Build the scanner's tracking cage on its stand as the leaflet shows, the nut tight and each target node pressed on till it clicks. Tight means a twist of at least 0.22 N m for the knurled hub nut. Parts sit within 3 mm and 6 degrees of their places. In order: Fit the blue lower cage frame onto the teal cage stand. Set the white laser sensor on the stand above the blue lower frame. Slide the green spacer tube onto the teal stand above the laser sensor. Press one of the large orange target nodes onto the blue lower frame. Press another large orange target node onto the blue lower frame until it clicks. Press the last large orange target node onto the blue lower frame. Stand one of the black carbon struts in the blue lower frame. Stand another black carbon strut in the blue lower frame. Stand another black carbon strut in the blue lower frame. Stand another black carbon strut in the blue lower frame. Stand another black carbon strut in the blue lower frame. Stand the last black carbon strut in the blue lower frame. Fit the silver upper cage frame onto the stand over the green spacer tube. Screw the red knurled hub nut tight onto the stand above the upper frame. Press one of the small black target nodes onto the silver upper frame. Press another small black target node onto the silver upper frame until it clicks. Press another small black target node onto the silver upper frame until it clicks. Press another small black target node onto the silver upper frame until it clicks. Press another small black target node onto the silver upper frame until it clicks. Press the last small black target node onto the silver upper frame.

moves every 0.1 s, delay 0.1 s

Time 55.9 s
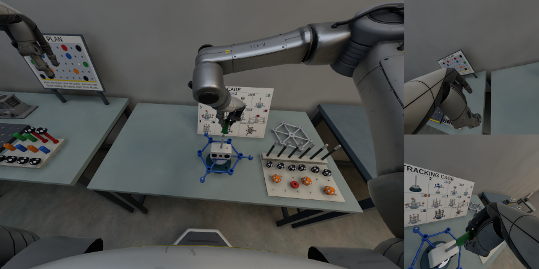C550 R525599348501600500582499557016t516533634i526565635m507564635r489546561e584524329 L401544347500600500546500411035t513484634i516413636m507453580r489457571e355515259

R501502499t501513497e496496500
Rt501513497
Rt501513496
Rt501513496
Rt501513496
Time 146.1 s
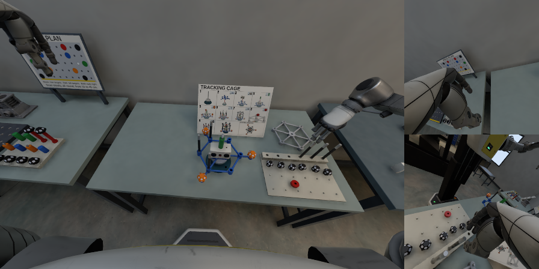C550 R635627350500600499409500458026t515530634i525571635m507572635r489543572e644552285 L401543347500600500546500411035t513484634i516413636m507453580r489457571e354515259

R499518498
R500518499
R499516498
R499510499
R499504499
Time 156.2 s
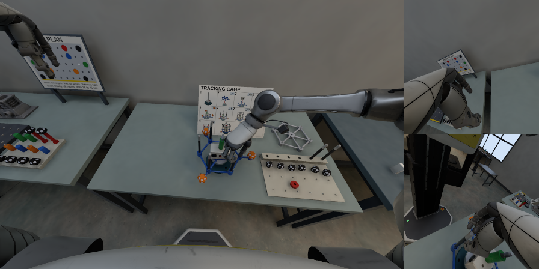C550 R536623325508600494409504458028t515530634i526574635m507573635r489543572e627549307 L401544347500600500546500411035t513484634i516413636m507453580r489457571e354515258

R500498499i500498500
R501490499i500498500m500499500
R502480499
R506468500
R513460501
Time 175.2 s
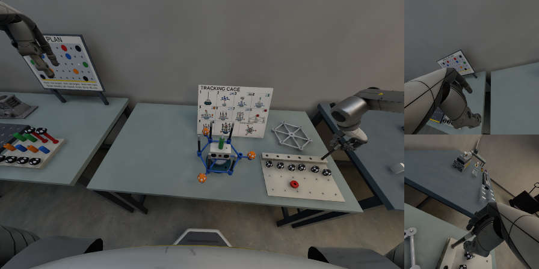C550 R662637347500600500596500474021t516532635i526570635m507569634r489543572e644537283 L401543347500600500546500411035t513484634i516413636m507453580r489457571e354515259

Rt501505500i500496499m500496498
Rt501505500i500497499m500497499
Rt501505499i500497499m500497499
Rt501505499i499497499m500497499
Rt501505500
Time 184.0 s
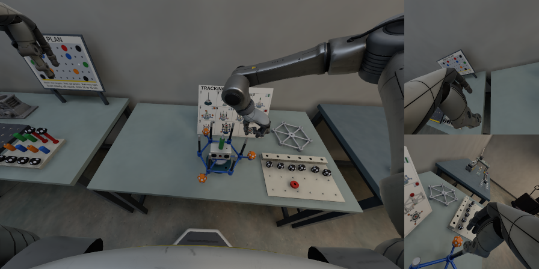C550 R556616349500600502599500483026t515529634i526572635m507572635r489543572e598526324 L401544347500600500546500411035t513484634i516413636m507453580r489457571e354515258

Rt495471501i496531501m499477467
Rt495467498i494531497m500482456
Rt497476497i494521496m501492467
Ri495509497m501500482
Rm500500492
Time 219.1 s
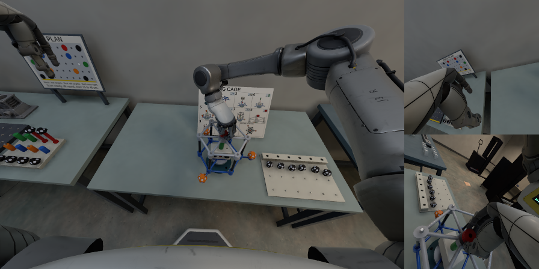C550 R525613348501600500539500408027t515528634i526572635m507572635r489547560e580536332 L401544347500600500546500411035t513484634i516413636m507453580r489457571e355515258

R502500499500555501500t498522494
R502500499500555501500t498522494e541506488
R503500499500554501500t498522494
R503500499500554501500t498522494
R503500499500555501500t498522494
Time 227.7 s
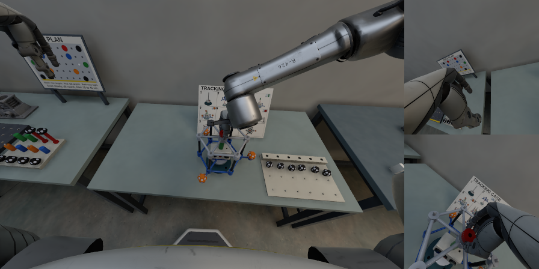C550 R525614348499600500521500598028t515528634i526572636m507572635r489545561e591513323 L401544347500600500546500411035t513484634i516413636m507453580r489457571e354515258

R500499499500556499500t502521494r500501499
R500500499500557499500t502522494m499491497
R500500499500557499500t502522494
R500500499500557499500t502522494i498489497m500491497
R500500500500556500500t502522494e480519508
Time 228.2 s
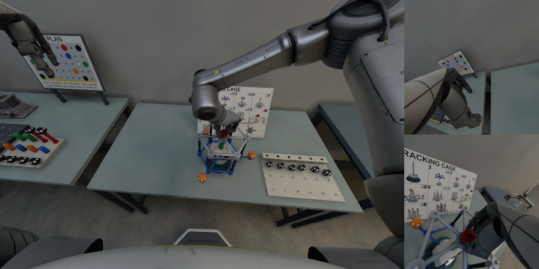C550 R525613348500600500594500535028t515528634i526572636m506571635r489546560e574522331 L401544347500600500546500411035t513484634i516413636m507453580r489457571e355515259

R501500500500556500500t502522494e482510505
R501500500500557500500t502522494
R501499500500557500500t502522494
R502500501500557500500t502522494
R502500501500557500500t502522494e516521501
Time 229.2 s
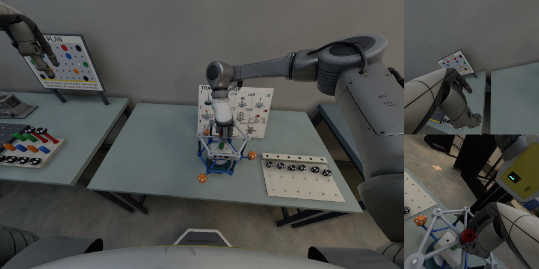C550 R524614348501600499492500400028t515528634i526572636m507572635r489546560e589538330 L401544347500600500546500411035t513484634i516413636m507453580r489457571e354515258

R503500499500557501500t501522494
R504500499500557501500t501522494
R503500499500557501500t501522494
R503500498501557501500t501521494
R503500498501557501500t501521494
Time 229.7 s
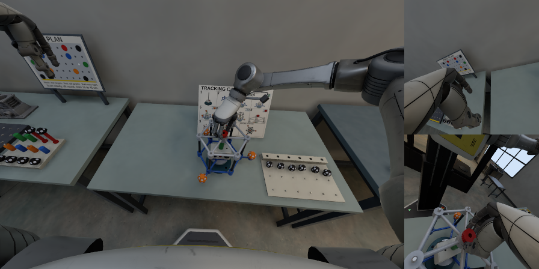C550 R524614348501600500411501454028t515528634i526572636m507572635r489546560e612537319 L401544347500600500546500411035t513484634i516413636m507453580r489457571e354515258

R503500498500557501500t501521494
R503500497500555501500t501521494e507455484
R502500497501548501500t501521494
R501500497501537501500t501521494
R501499497500522501500t501521494i498487497
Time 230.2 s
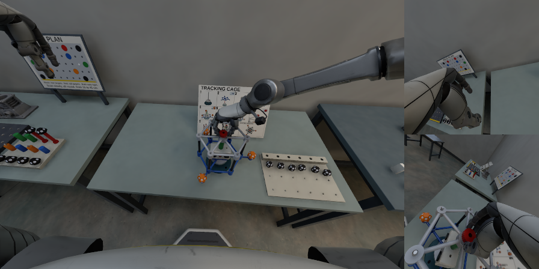C550 R524614348500600500408500539028t515528634i526573636m507572635r489546560e612513312 L401544347500600500546500411035t513484634i516413636m507453580r489457571e354515258

Rt501521494
Rt501521494
R502500497t501521494
Rt501516496i499490497m500492497
Rt500505499i500497499m500497499
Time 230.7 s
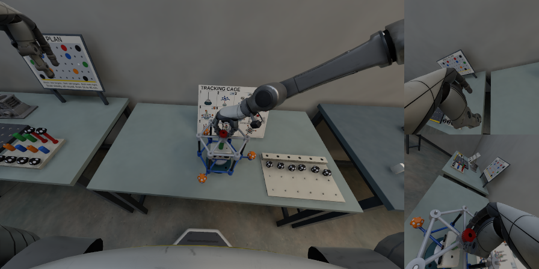C550 R525614348499600500411499546028t515529634i526573636m507572636r489546560e609508312 L401544347500600500546500411035t513484634i516413636m507453580r489457571e354515258

Rt500499500i499500500m500500499
Ri499500500m500501500
Rt500499500i500501500
Rt500499500m500501500
Rt500497500i500502500m500502500
Rt499494500i500507500m500506500r500499503
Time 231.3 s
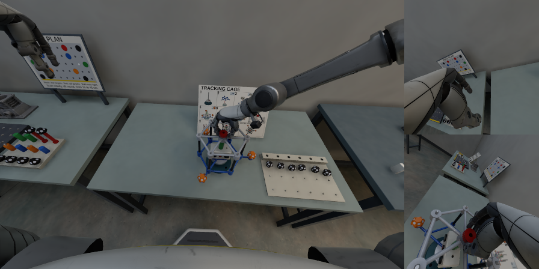C550 R525614348499600500411500546034t515526634i526576636m507576636r489546560e608508312 L401544347500600500546500411035t513484634i516413636m507453580r489457571e354515258

Rt499493500i500508499m500509499r500499506
Ri500505499m500506499r500499506
Rm500502500r500499506
Ri500499500r500499505
R500499499501498500500m500499500r500499504
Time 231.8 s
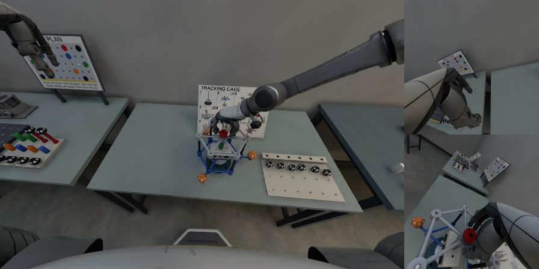C550 R525614348499600500411500546047t513519634i526583635m507583635r489544569e608508312 L401544347500600500546500411035t513484634i516413636m507453580r489457571e354515258

R500499499500487500500
R501500499500473500500e532556500
R504500500500459500500r500500501
R503499500500449501500
R501499500499444501500
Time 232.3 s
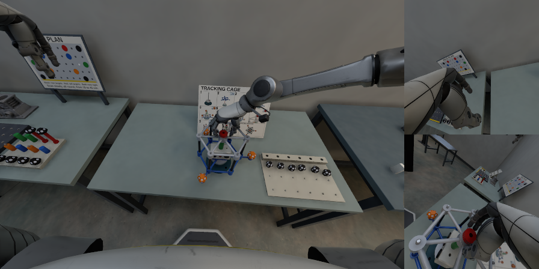C550 R525614348500600500400500494047t513519634i526582635m507582635r489544571e617531314 L401544347500600500546500411035t513484634i516413636m507453580r489457571e354515259

R499499499499443501500
R498499499499444500500
R498499499500444500500
R499499499500443499500
R500500499500443499500
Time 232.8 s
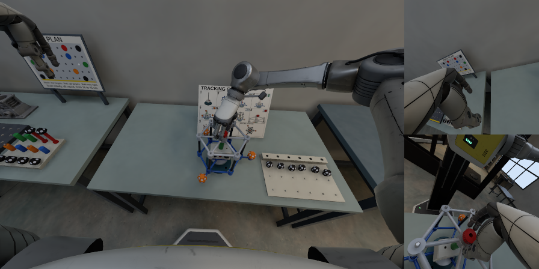C550 R525614348499600500452499412047t513519634i526582635m507582635r489544571e600541325 L401544347500600500546500411035t513484634i516413636m507453580r489457571e354515258

R500499499500444499500e448494519
R500499499500444498500
R500499498501443498500
R500499498501443498500
R500498498500443498500
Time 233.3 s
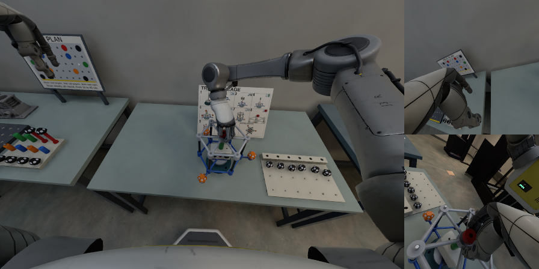C550 R525614348499600500549500413047t513519634i526582635m507582635r489544571e579536332 L401544347500600500546500411035t513484634i516413636m507453580r489457571e354515258

R500498499501444499500e467471501
R501499499501444499500
R501498498501443499500e481469496
R501499498500443499500
R502498499501443499500
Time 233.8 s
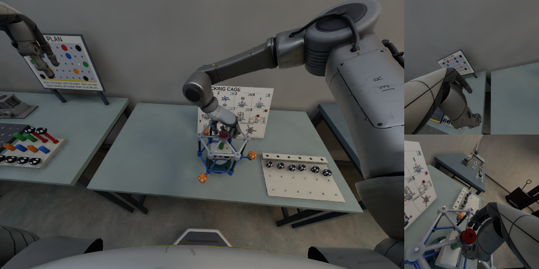C550 R524614348500600499600500495047t513519634i526582635m507582635r489544571e569522331 L401544347500600500546500411035t513484634i516413636m507453580r489457571e355515259

R502499499501444499500
R502499498501444500500
R501499498500444500500e525486492
R501498498500444500500
R501498499501444500500
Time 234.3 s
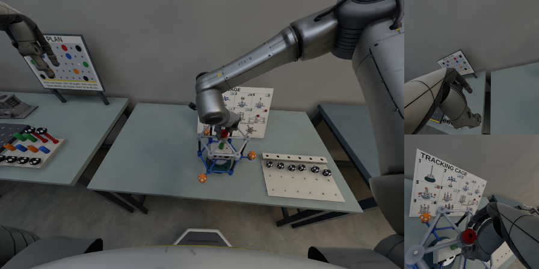C550 R525614348501600500557500582047t513519634i526582635m507582635r489544571e579513327 L401544347500600500546500411035t513484634i516413636m507453580r489457571e354515259

R502498499501444501500
R502499498500444501500e547489479
R502499498500444501500
R502499498500444501500e537487477
R502499498499445501500
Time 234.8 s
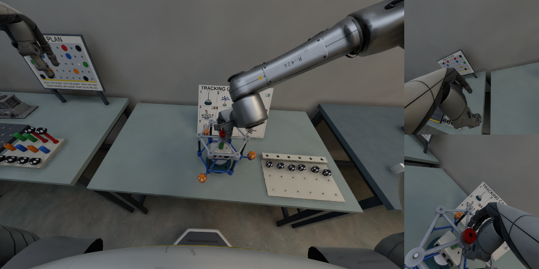C550 R525614348501600500461500592047t513519634i526582635m507582635r489544571e599507317 L401544347500600500546500411035t513484634i516413636m507453580r489457571e354515259

R501499499499453502500e489467488
R500497501500463503500
R501497501500479502500
hold
R502499499
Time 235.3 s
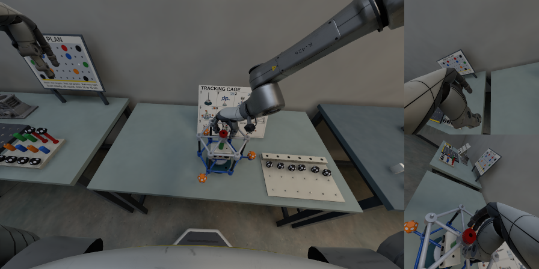C550 R525614348500600501419500559047t513519634i526582635m507582635r489544571e591493313 L401544347500600500546500411035t513484634i516413636m507453580r489457571e355515258

hold
Rt500502500i500498500m500499500
Rt501505500i500495500m500495500
Ri500495500
Rt501504500i500495500m500495500
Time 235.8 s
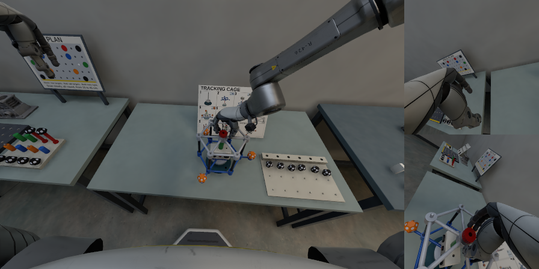C550 R525614348500600500419500559039t514523634i526578635m507578635r489544571e590493313 L401544347500600500546500411035t513484634i516413636m507453580r489457571e354515258

Rt501504500i500495500m500495500
Rt501504500i500495500
Rt501504500i500498500m500495500
Rt501504500i499500500m500501500
Rt500504499i499496499m500498499
Rt501511497i499492498m500494498r500500497
Rt501518495i499488497m499489497
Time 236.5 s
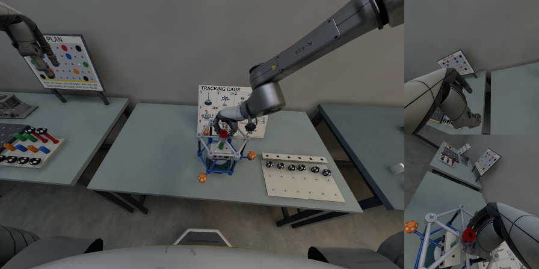C550 R525614348500600500419500559030t515528634i526574636m507575635r489544571e590493313 L401544347500600500546500411035t513484634i516413636m507453580r489457571e354515259

Rt501520494i498487496m499489496r500500497
R501500498500502500500t501520495i498487497r500500497
R500500498500513500500t501520495r500500497e527522502
R501500497500527500500t501520494m500491497r500500497e543539503
R502500498500541500500t501521494i499490497r500501497
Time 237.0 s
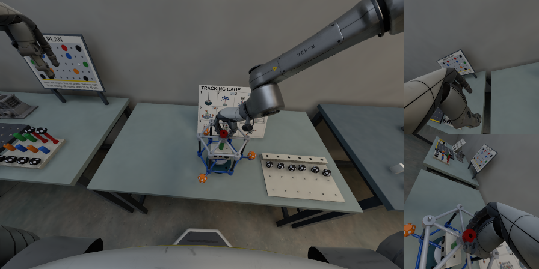C550 R525614348500600500432500573028t515529634i526572636m506573635r489544566e600501314 L401544347500600500546500411035t513484634i516413636m507453580r489457571e354515258

R502500498501551500500t501520494i498489497r500501497e504535516
R500499499501556500500t501520494i498488497r500501497
R499499499501557500500t501519494r500501497e459515525
R500500499501557499500t501519494
R501500499501557499500t501520494r500501499
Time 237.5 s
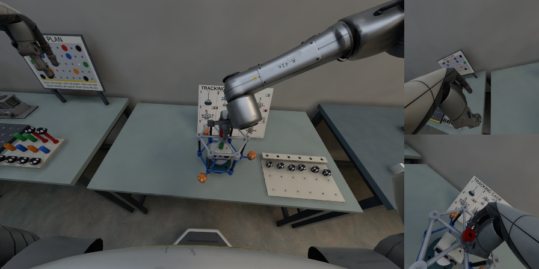C550 R525614348499600500520500598027t515529634i527572636m506572635r489546561e590513324 L401544347500600500546500411035t513484634i516413636m507453580r489457571e354515259

R501499499500557499500t501520494e455516518
R501499500500557499500t501521494
R501500500500556499500t501521494
R501500500500556499500t501521494
R501499500500557499500t501521494
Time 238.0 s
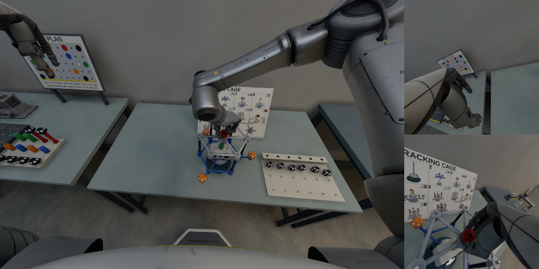C550 R525614348500600501594500535027t515528634i527572636m506572635r489546561e574522331 L401544347500600500546500411035t513484634i516413636m507453580r489457571e355515259

R501500499500557500500t501521494e484513505
R502500500500557500500t500521494
R502499500500556500500t500521494e501516503
R502499500500557500500t500521494
R502500500500557500500t500521494m501493498
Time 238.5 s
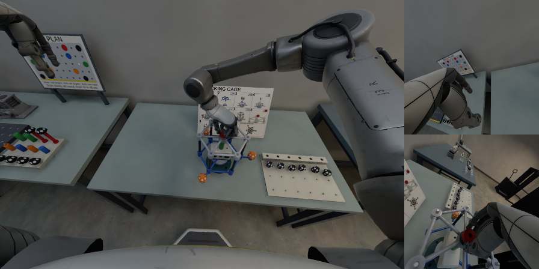C550 R525614348501600500580499439027t515528634i527572636m506572635r489546561e572530333 L401544347500600500546500411035t513484634i516413636m507453580r489457571e355515259

R502500500500557501500t500521494
R503500499500556501500t500521494e530514496
R503500499500556501500t500521494m500492497
R503500499500557501500t500521494e543517490
R503500499500557501500t500521494
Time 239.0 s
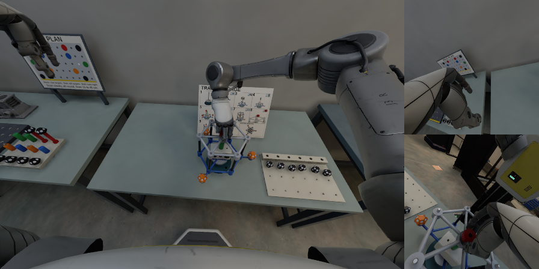C550 R525614348501600500492500400027t515528634i527572636m507572635r489546561e589538330 L401544347500600500546500411035t513484634i516413636m507453580r489457571e355515258

R503500499500557501500t500521494
R503500499500557501500t500521494
R503500498500558501500t500521494
R503499498500558501500t500521494
R503500498500557501500t500521494e536481474
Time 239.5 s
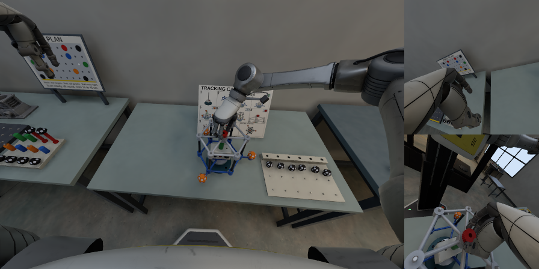C550 R524614348501600499411501455027t515528634i527572636m507572635r489546561e612537318 L401544347500600500546500411035t513484634i516413636m507453580r489457571e354515258

R502500498501557501500t500521494
R502500497501555501500t500520494
R501500497501547501500t500520494e486442493
R501500497501537501500t500520494
R501499498500522501500t500520494
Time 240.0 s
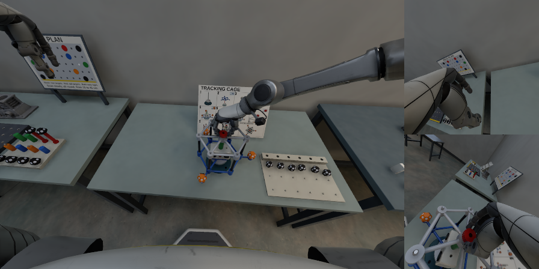C550 R524614348500600500408500539027t515529634i527572636m507572635r489546561e611512312 L401544347500600500546500411035t513484634i516413636m507453580r489457571e354515259

R501499498500509500500t500520494
Rt500520494
Rt500520494
Rt500515496i498491497m500494498
Rt500505499i499497499m500498499
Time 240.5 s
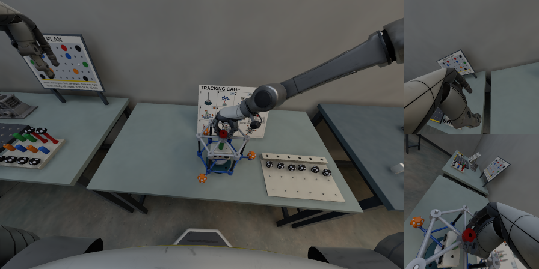C550 R525614348499600500411500546028t515528634i527573635m507573635r489546561e608507312 L401544347500600500546500411035t513484634i516413636m507453580r489457571e354515258

Rt500499500i500501500m500501500
hold
Rt500499500
Rt500499500i500501500m500501500
Rt500497500i500503500m500503500
Rt499494500i499508500m500507500r500499503
Rt499494500i499508500m500508500r500499506
Ri499505500m500505500r500499506
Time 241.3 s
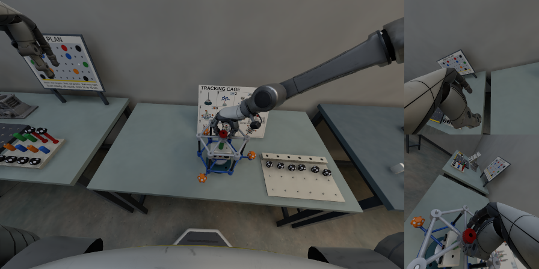C550 R525614348500600500411500546043t514522634i526581636m507581635r489545564e607507313 L401544347500600500546500411035t513484634i516413636m507453580r489457571e354515258

Rm500501500r500499506
Rt500499500r500499505
R501499499500498500500
R501500499500486500500r500499502
R501500499500473500500
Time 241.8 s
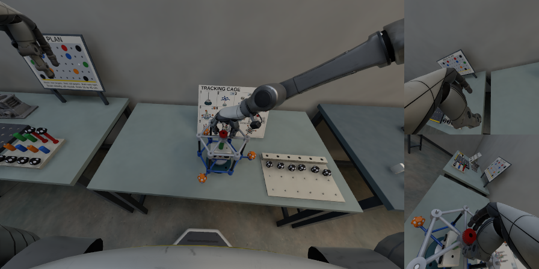C550 R524614348500600500408500539046t514520634i526582636m507582635r489544571e611512313 L401544347500600500546500411035t513484634i516413636m507453580r489457571e355515259

R503500500500459501500
R503499500500449501500
R501499500500444501500
R498499499500443501500
R498499499499443500500e459516528
